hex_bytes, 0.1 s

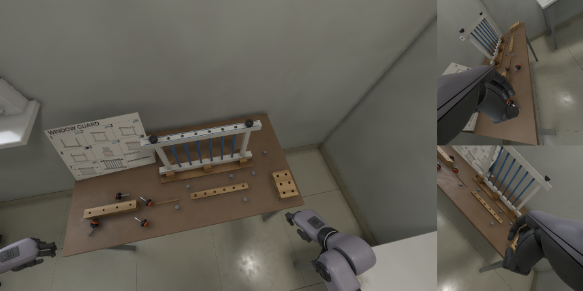R 275 748 92, 0 100 0, -45 0 89, 7, tips 16 31 108, 22 62 110, 5 44 74, -11 40 66, -27 38 59. L -614 788 -2, 0 100 0, -80 0 -60, 24, tips 15 -27 124, 22 -66 125, 5 -66 125, -11 -40 66, -27 -38 59. Base. Head -6 60. Camera 990, 0 87 50, 100 0 0

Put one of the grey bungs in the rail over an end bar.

800800800800800800ED9800800800800800800800800800800800800800800800800800800800800800BF48008008008008008008008008008008008008008008008696787D0800800
